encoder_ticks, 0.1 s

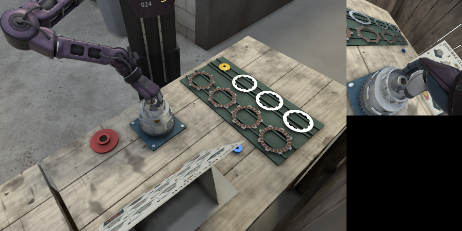R joints 85 53 -125 132 22 -40 63, 361 -86 153, 0 0 -100, 66 75 0, 23, tips 14 22 104, 21 56 105, 5 57 105, -8 36 47, -18 35 43. Torso joints 863. Base. Camera 950 -131 792, -61 12 -78, 26 97 -5
3011,2647,621,3552,2298,1593,2761,23,14,22,104,21,56,105,5,57,105,-8,36,47,-18,35,43,863,0,0,2048

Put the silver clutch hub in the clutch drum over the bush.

2996,2645,624,3546,2285,1593,2764,8,17,49,93,18,43,100,5,43,99,-8,36,47,-18,34,43,863,0,0,2048
